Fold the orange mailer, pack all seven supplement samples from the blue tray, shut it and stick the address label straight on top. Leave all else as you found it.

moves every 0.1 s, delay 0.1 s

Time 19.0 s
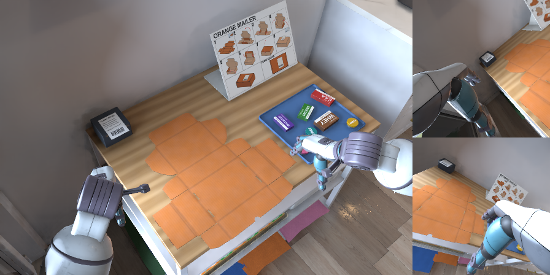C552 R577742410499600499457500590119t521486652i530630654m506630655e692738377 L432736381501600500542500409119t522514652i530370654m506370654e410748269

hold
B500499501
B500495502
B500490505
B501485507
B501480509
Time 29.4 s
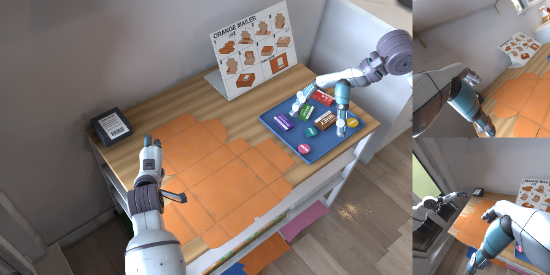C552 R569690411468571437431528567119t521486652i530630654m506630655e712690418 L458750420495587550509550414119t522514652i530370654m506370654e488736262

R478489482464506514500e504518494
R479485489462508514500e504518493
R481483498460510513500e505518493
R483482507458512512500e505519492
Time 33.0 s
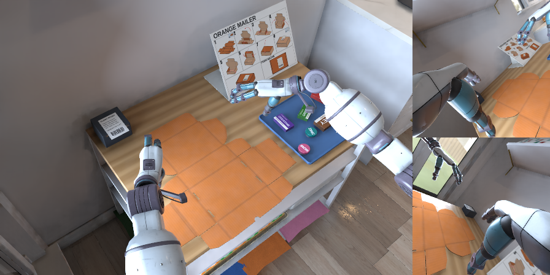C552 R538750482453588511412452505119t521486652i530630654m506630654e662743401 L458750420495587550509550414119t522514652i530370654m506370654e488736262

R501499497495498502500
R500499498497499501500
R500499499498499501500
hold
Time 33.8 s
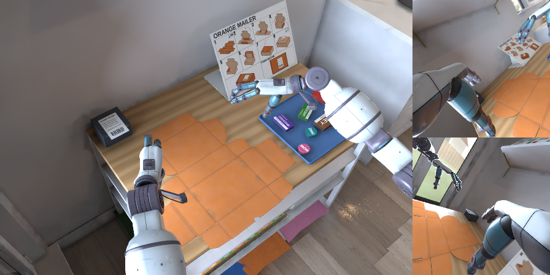C552 R538750480450587503414450506119t521486652i530630654m506630654e662743401 L458750420495587549509550414119t522514652i530370654m506370654e488736262

R500541500t500506501i500494501m500494500 L500541500t500494501i500506501m500506500
R499554499t500509501i500491501m500491500 L501554500500500500500t500491501i500509501m500509500
R499547500t500510501i500490500m500490500 L500547501t500490501i500510500m500510500
R500538499t500510500i500490500m500489500 L501538499t500490500i500510500m500511500
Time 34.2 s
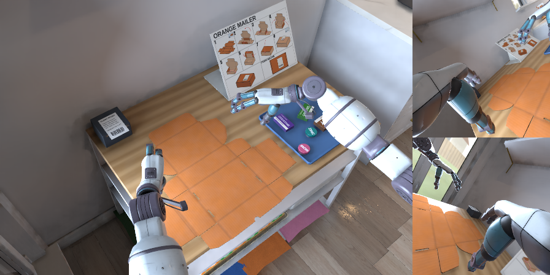C552 R538763480450587503414450506111t522492653i530623655m506624654e661747397 L458763420495587550509550414111t522508653i530377655m506376654e491740262

R501533496t500510500i500490500m500489500 L503532497t499490500i500510500m500511500
R501527495t500511500i500490500m500489500 L505528497t499489500i500510500m500511500
R501527495t500511500i500490500m500489500 L505527498t500489500i500510500m500511500
R501528496t500511500i500490500m500489500 L505528499t500489500i500510500m500511500
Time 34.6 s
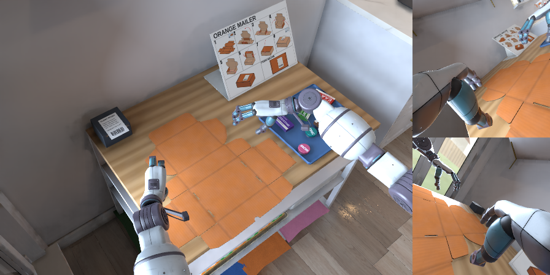C552 R538779478450586503414450506081t522507653i530608655m506609654e659751392 L459779419495587550509550414081t521493653i530392655m506391654e495745261

R500525497t500510500i500489500m500489500 L504526499t500490500i500511500m500511500
R500517497t500508500i500496500m500495500 L502517499t500492500i500505500m500505500
Rt500502500i500496500m500496500 Lt500498500i500504500m500504500
Rt500502500 Lt500498500
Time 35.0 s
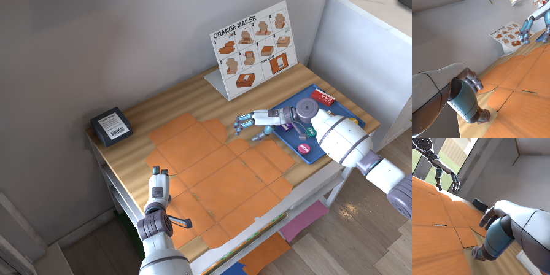C552 R538787477450586503414450506059t522519653i530598655m506598655e658753390 L461787419495587550509550414059t521481653i530403655m506402654e496747261

R501500500500500499500t500505499i500494499m500497499 Li500504500
Rt499500500i500499500m500499500 Lt501489499i500508499m500504499
Rt499500500 Lt500499500i500501500m500501500
Rt500499500 L500501500i500497500m500499500
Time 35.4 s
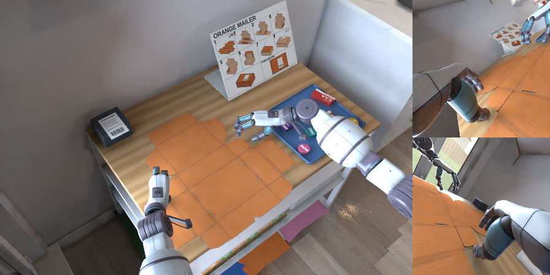C552 R539787477450587503413450506053t522521653i530594654m506595654e658753391 L461787419495587550509550414052t521478653i530407655m506405654e496747261

R498505499 L500504501
R497509497 L501508503
R497509497 L501508503
hold
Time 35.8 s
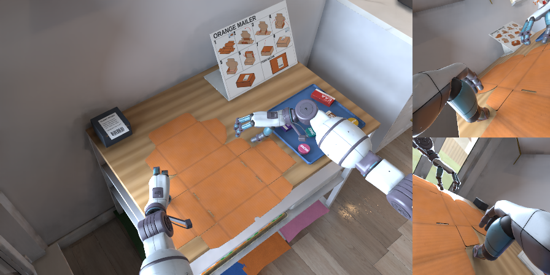C552 R538789477450587503413450506054t521522653i530595655m506595654e658753390 L461788420495586550509550414054t521478653i530404655m506404654e497747262

Rt501498501 L500505501
Rt501497501 L501504501t501503500
R499503495t501496501 L505503500t501504500
R500503490t501495501 L510503498t501505500
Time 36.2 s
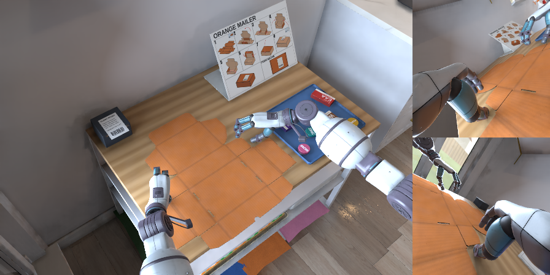C552 R538789476451587503413451506052t520523653i530595655m506595654e658754390 L461789419495587549509550414052t520477653i530404655m506404654e497748261

R503503486500498501500t503495501 L513502495500503500500t502506501
R506502485500497501500t504493501 L514502493500507500500t502507501
R510502484500494501500t504492501 L514502492500511500500
R513502484499492500500 L515503492500514500500t502507501
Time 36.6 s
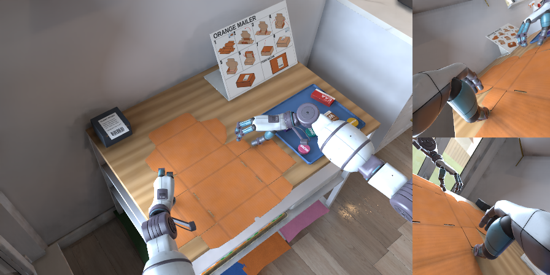C552 R539789472451587503413450504052t520524653i530595655m506595654e661756388 L465788418496587550505550413053t521478653i530404655m506404654e496747259

R514502484499491500500t503492501 L515503491500516499500
R514503483499491500500t502491500 L515503490500517499500t503507501
R515503483499490500500 L515503489500518499500t503508501
R515503484499490500500 L515503489500518499500
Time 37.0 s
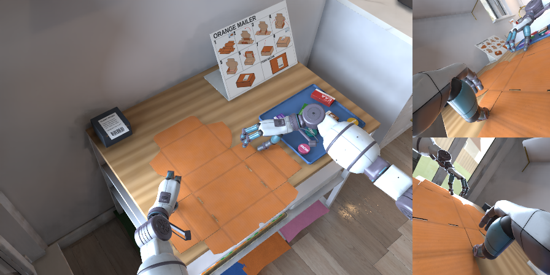C552 R545789465450587497413450494053t522522653i530595655m506595654e666757387 L472788414506587549487550414054t521478653i530404655m506404654e494745258

R514502484499490500500t502491500 L515503488500518499500
R514502483499490500500 L515504487500517499500
R514502483499490500500 L515503487499518499500
R513503483499490500500t501493501 L515503486499518499500t502508500
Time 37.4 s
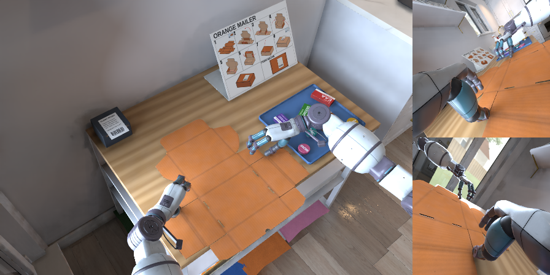C552 R551789457451587490415450482056t522519653i530595655m506595654e670757387 L478788409518586547466550420055t521479654i530404655m506404654e495746259

R512503483499490500500 L515503485499518499500
R511502485499490500500t500494501 L513503485499516499500
R507502490 L508503490499511499500
hold
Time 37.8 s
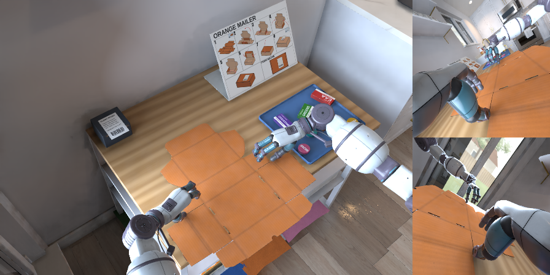C552 R556788450453587484418450470055t522520653i530595655m506595654e673757387 L484788403529587541448550431056t522480653i530404655m506404654e494745262

R501503499
Lt500506500
R500501500 L499502499
R500493502 L498500499
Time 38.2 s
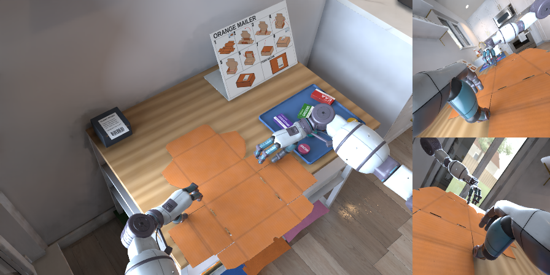C552 R557788449453587483419450469055t521520653i530595655m506595654e673757387 L485788402531587539446550433056t522480653i530404655m506404654e494744263

R500484499500500499500 L495498500501500499500
R497483481501500496500t500497500 L491497500504501497500t499506500
R494490458503500492500t499504500 L489498500507503494500t499502500
R492495445503500490500t499506499 L488499500509504492500t499496500
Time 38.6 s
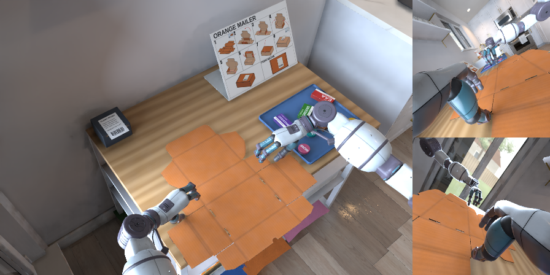C552 R556783442459590484416456468060t522515654i530595655m506595654e678758386 L482787402536583543447556436061t522486653i530404655m506404654e495745266

R492493444503500490500 L488499501509504492500t499495500
R492494445503500491500 L487500501508503492500t500495500
R492496445503500491500 L489500502508503492500t500497500
R493501445 L492500502505502495500
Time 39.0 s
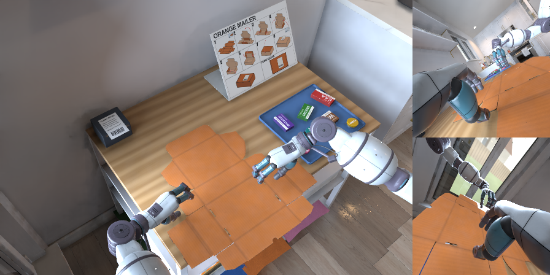C552 R553781422471595489411469467055t521520653i530595655m506595654e683759382 L478785402546573550451568446057t521481653i530404655m506404654e497745272

R493506446500500498500 L497502502
R494511446 L499502502
R494509446 L499501502
R494509446 L498500503
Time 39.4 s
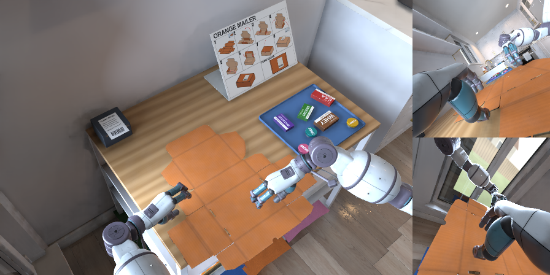C552 R551784399475596490410473467055t521520653i530595655m506595654e686764376 L477786403549570552452571448056t522480653i530404655m506404654e498744277

R495511450 L498502502
R497512469 L499502501
R499512488
R500511499
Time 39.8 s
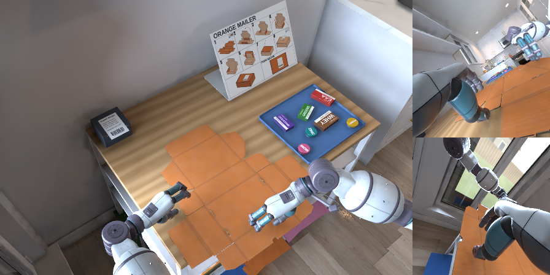C552 R549788383474596490410473467055t521520653i530595655m506595654e689769366 L476786404549571552452571448056t522480653i530404655m506404654e498743279

R500512501
R500512501
R500512500 L501501500
R500508500 L506501504
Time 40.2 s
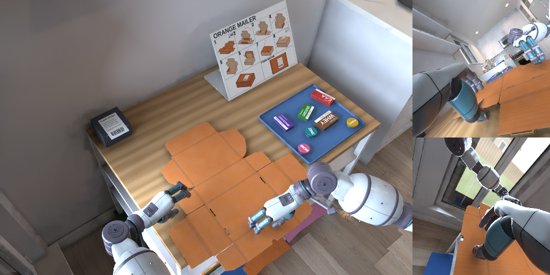C552 R549793383474596490410472467055t521521653i530595655m506595654e689770365 L476786404548571551452571448056t522480653i530404655m506404654e498744279

L512501509
R500501500t500499501 L515500511
L515500511e503502502
L515500511e503502502
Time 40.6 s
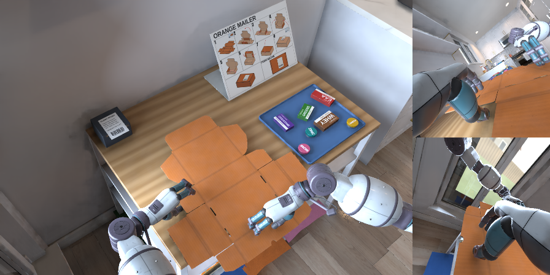C552 R549794383474596490410472467054t521521653i530595655m506595654e689770365 L481786407548571551452571448056t522480653i530404655m506404654e500745279

R500500500 L514500510e504503502
R500495500 L509501506
R500489500
R500485500 L500499500
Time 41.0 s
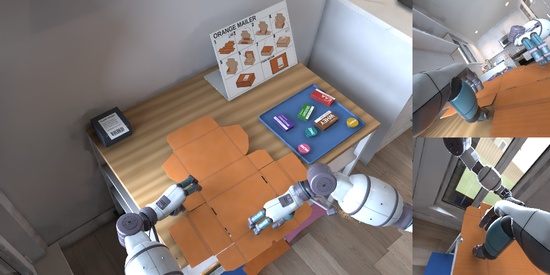C552 R549792383474596490410472467055t521520654i530595655m506595654e689770365 L485786411548571551452571448056t521480653i530404655m506404654e501746280

R500486502501500499500
R499488516502501493500e487494516
R497490530504502487500
R497492538505503483500
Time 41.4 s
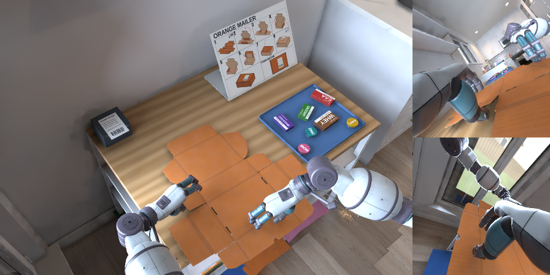C552 R549786389483598493407482467055t521520654i530595655m506595654e684767372 L486786410548571551452571448056t521480653i530404655m506404654e501746280

R496494540506503483500
R490499540505502488500
R483504540503502493500
R476509540501501496500
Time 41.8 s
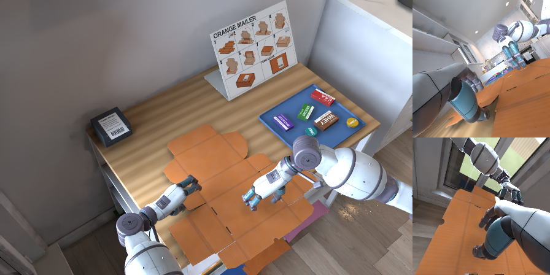C552 R547786404500600499405500470055t521520654i530595655m506595654e675760382 L485786411548571551452571448056t521480653i530404655m506404654e501746280

R474510538
R482511524
R494511510
R500511500
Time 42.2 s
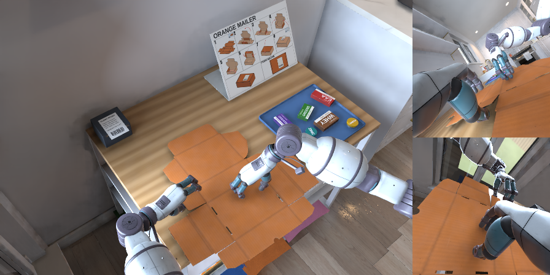C552 R538791417503600499405503470055t521520654i530595655m506595654e663756388 L485786411549571551452571448056t521480653i530404655m506404654e501746280

R501510499
R500511499
R500512500
R501512500 Lt500499500
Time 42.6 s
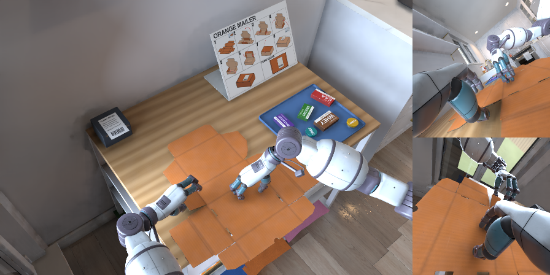C552 R538792416501600500405501470055t521520654i530594654m506595654e663757387 L486786410548571552452571448056t521480653i530404655m506404654e501746280

Rt500501499i500502500m500501500
hold
hold
Rt501502500i501503501
hold
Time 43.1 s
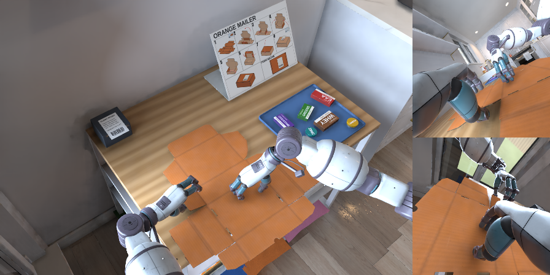C552 R538793416501600499405501470056t521519653i530595654m506596654e663757386 L486786410548571551452571448056t521480653i530404655m506404654e501746280

L498500502
Ri500503501m499501501 L498500503
R501512500
hold
Rt501502500i500504501
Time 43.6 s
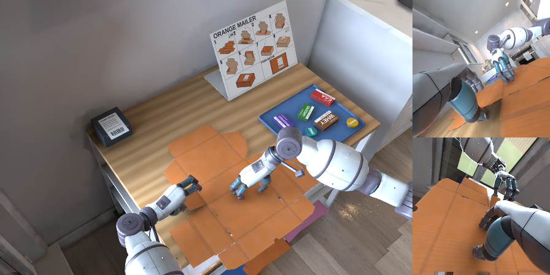C552 R538793416501600499405500470055t521519653i530595654m506596654e663757386 L486786411549571551452571448056t521480653i530404655m506404654e501746281

hold
L503494505498500502500
R502513501t501503500i500505501 L511483511495501505500t500498500
R502514501 L518476517492501508500
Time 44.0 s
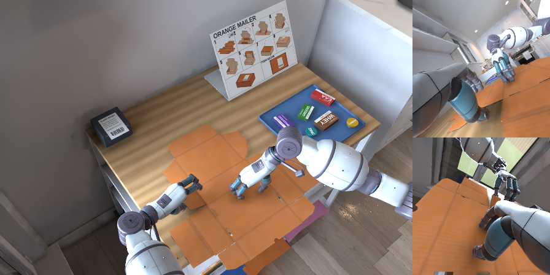C552 R538793416501600499405500470055t521519653i530595654m506596654e664757386 L487784411547573550451569447056t521480653i530404655m506404654e501746280

L524478521489501510500
R501514500t501502501 L526486522488500512500e487483504
Rt501502501m500501500 L527492523487500513500
L527499523486500513500t500498499
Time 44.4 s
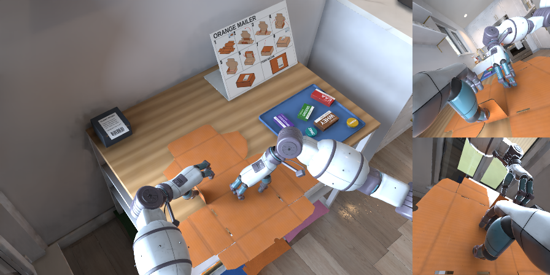C552 R539793416501600499405500470055t521521653i530595655m506596655e664757386 L496777419535586537440551438056t521480653i530404655m506404654e496741280

L528507524486500513500
L525513522488499511500
L520515518491500508500
Rt501501500i500505501m500500501 L514517513494500505500t500499500
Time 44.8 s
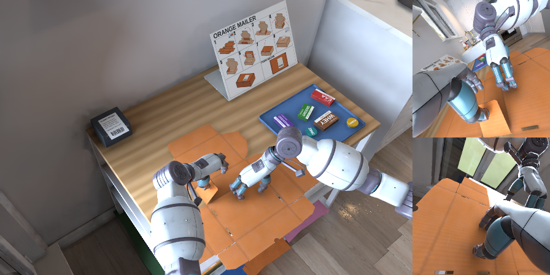C552 R539792416501600499405501470055t521521654i530596655m506597655e663757387 L508781427518597519433526430055t521479653i530404655m506404654e496733291

L512516511497500504500
Rt501501499m500499500 L509514508498500503500
L504508505499500501500t501500501
L500504503
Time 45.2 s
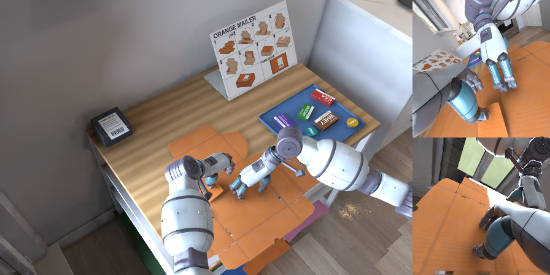C552 R539793416500600499405500470055t522521653i530595655m506596655e664757386 L512786430514598515432521429055t521479653i530404655m506404654e498734296

Rt500501500m501499500 L499504502
L499504502
L500504502
L495497499t500501500
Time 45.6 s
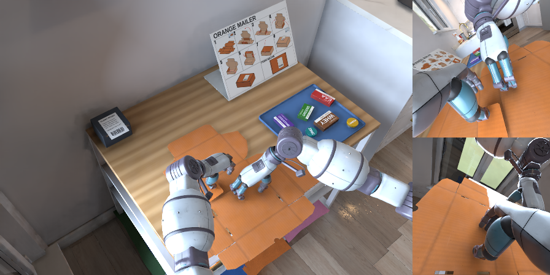C552 R539793416500600499405500470055t521521653i530595655m506596655e664757386 L512787430514598515432521429055t522479653i530404655m506404654e498734296

L487485493e488492491
Rm499500500 L478479487e483489486
Rt501500500 L473482483e485490484
Ri500506500 L473486482498499501500e486491484
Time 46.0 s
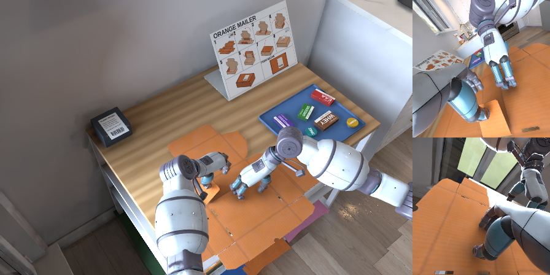C552 R539793416500600499405500470055t521521653i530595655m506595655e664757386 L507781426514598515432521429055t521480653i530404655m506404654e494731293

L475483483496498503500e485487486
Rt500500501 L481480482494495504500e482485482
L486478478493490505500e480484474
L494483467494483504500
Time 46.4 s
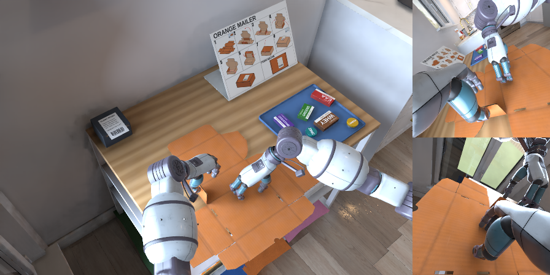C552 R539793416501600499405501470055t522521653i530596654m506596654e664757387 L497773418508599510436513425055t521480653i530404655m506404654e488727286

L504487454497474502500
Rt500499500 L516496447500469500500
Rm500501500 L528503452504469499500
Ri500506501 L536510459506470499500
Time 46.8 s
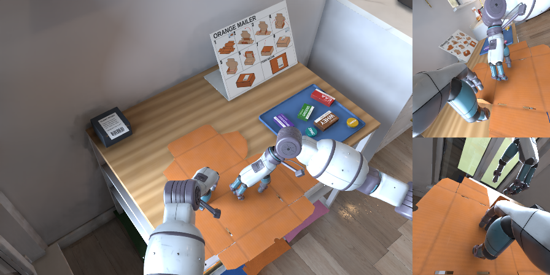C552 R538793416501600500405501470055t521521654i530595654m506595654e663757387 L500768398502600509468509406055t521480653i530404655m506404654e480724261

L540513463507470500500
Rt500499500 L540512464507470500500
L541513463507470500500
L541514462507469500500
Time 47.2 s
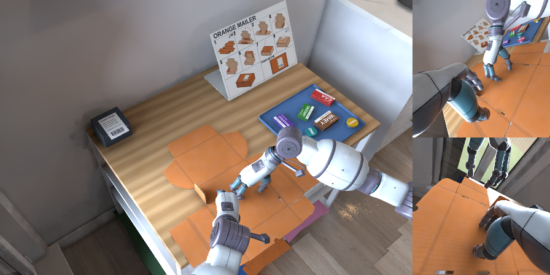C552 R539793416501600499405501470055t521521653i530596654m506596654e663757387 L517772382497598518510519402055t521480653i530404655m506404654e485734239

L539517466510473502500e545545470
L535520472514482506500e544536465
Rt500498500 L532525476517489508500e547532459
Ri500506501 L529531479518494509500e550528455
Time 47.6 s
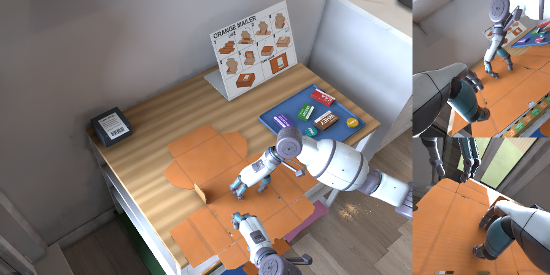C552 R539793416501600499405501470055t522521653i530596654m506596654e663757387 L533779367484592536540539417056t521480653i530404655m506404654e507754220

Rm500499500 L525536483518498510500
L515538492513500508500
L505540501
L498529506
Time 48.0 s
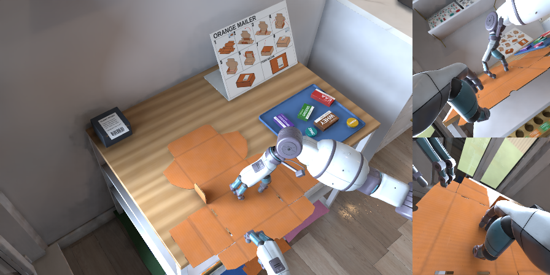C552 R539793416501600499405500470055t521521653i530596654m506596654e663757386 L540790363475582552537558427056t521480653i530404655m506404654e521760207

hold
L498504501
hold
hold
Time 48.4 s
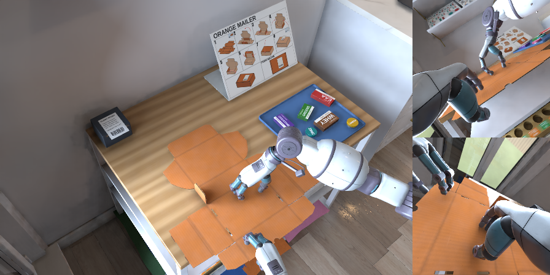C552 R539793416501600499405500470055t522520653i530595654m506595654e664757386 L540795364474582552536558427056t521480653i530404655m506404654e524762207

hold
L499502502
L499503502
hold
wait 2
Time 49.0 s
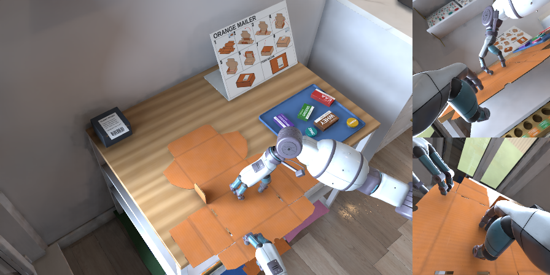C552 R539793416501600499405500470055t521520653i530595654m506595654e664757386 L540796364475582551536557427056t521480653i530404655m506404654e525763207

L491501512e493500510
Ri499507501 L483498523e488501520
L483489523499500499500e485498521
Rt500498500 L490480515497500498500e483495518
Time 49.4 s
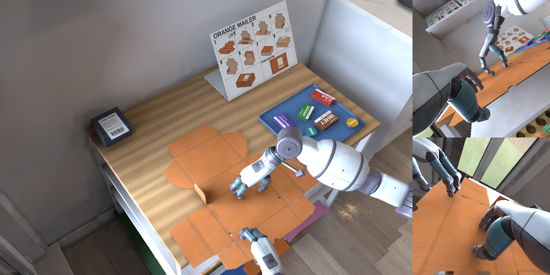C552 R538793416501600499405500470055t521520653i529595654m506595654e664757386 L535794371475582551537557426058t521482653i530404655m506404654e521763213

Rt500498501i500507502 L491472513494500497500
L489471517491500496500t501495500
Ri501506501 L485472523490500495500t501492500
L483478527489500494500e473488542
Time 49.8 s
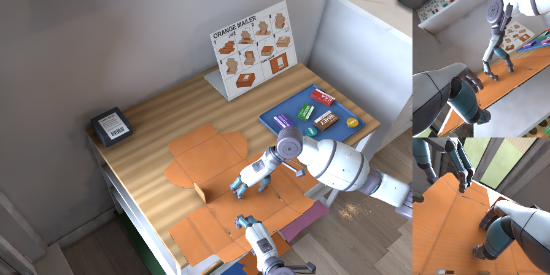C552 R539792416500600499404500470056t521520654i529596656m506595654e664757386 L532784375478587544539549422061t521485653i530404655m506404654e514760220

L481485529488500493500t501490499
Ri502506500 L479491531488500494500t501489499
L480498530489500494500t501488499
Rt500499499i502505500 L482502527490500495500t501488499
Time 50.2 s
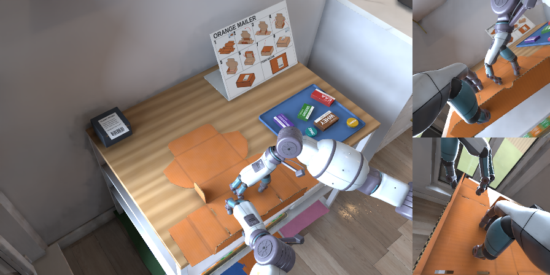C552 R538792417501600499404500471056t522520654i529597655m506595654e664757386 L525779386485595529542533415060t521484653i530404655m506404654e505756237

L484506523492500496500
L486507520494500497500t500490499e493494523
Ri501504501 L490507513t500491499
hold
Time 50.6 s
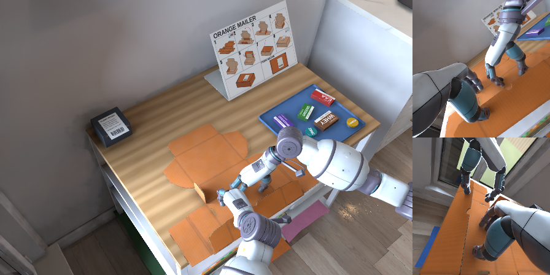C552 R538793417500600499404500471057t522519653i530597654m506595654e664757386 L520781394491598519543521412054t522478653i530404655m506404654e502753250

Rt499500500 L497504502t500494499
Ri501504501 Lt499495500
Rt499500501i501503501 L497504503
Lt499496500
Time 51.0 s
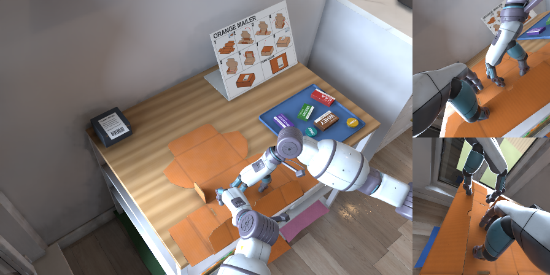C552 R538793417500600499404500471057t522519653i530597655m506595654e664757386 L520781394491598519543521412053t522477653i530404655m506404654e501753251

Rt499500501 L497505503
Rt499500500 L497505503t499496499
Ri501502500 L497505503
L497506503t499496500
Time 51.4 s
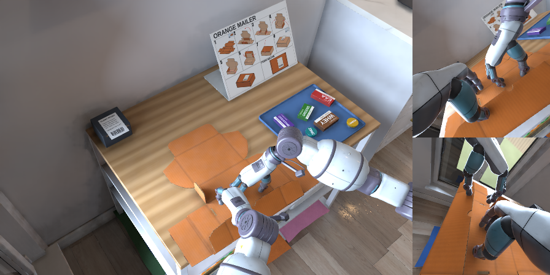C552 R538792417500600500404500471056t522520653i530597655m506595654e664757386 L520781395491598519543521412055t522479653i530404655m506404654e502753252

hold
L497505502
Rt499501500i501501501 Lt499496500
hold
L498505501
Ri501501501 L502501495
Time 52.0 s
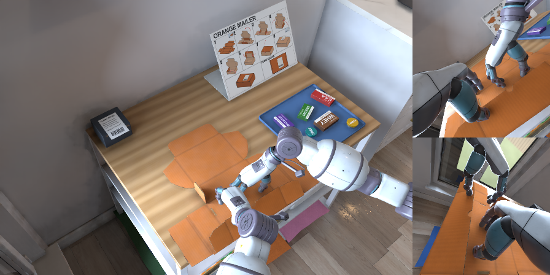C552 R538793417501600500404500471056t521520653i530597655m506595654e664757386 L520781395491598518543521412055t522479653i530404655m506404654e502753252

L507497488
Ri501500500 L510496483t499498499
L511497482
L510500485t499501500
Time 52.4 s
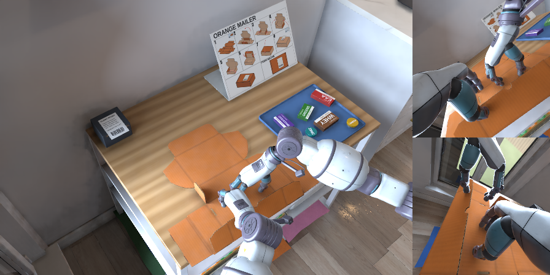C552 R538793417500600499404500471056t521519653i530597655m506595654e664757386 L523779390491598519543521412052t521476653i530404655m506404654e502754247

Rt499502500i501500501 L508503489t499502500
L506504493e499499493
L505504494t500502500
Rt499503500 L504504494
